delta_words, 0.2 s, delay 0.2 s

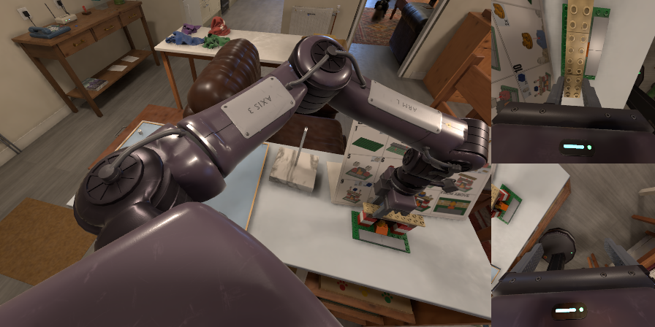R 513 282 -77, 4 100 1, 51 -1 -86, 110. L 378 534 271, 0 100 0, -28 0 -96, 31. Base. Head 54 50. Camera 634, 0 77 64, 100 0 0

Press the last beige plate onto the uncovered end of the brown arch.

L left 1 down 10 close 31 B500500500 E500500
